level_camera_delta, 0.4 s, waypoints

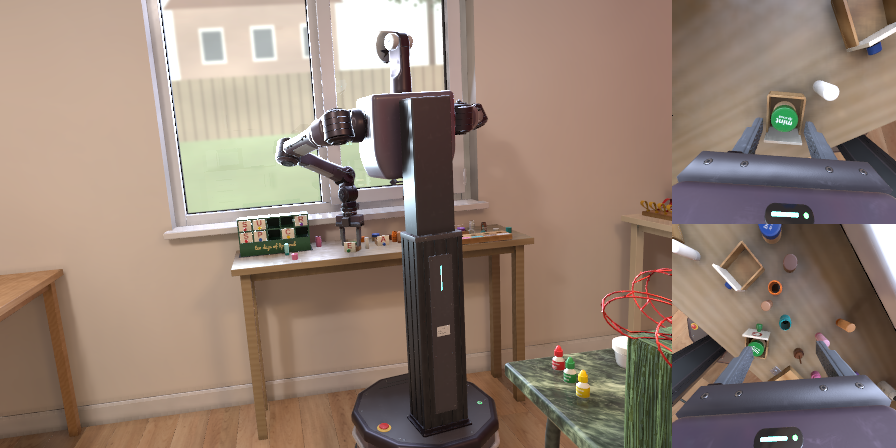R 308 360 2115, -1 100 0, 46 0 89, 90. L 31 445 2022, -1 100 0, 89 1 -46, 59. Base. Camera 481, -1 17 98, 100 7 0

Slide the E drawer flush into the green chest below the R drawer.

R499500499500500500500 L491503482500500499486 B500500500
